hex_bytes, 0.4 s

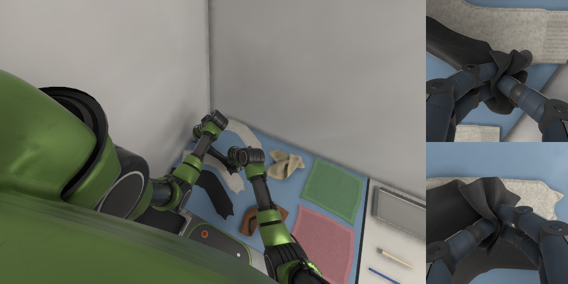R 103 859 359, 0 100 0, 61 0 -79, 0, tips 0 -9 145, 12 7 147, -12 8 147. L -52 859 481, 0 100 0, -99 0 14, 0, tips 0 8 145, 12 -7 146, -12 -7 147. Base. Head 29 60. Camera 1757, 0 86 50, 100 0 0

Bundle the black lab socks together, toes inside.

59E909810800800800FFF800800800800800800800800800A698EA810800800800FFF800800800800800800800800800800800800800800
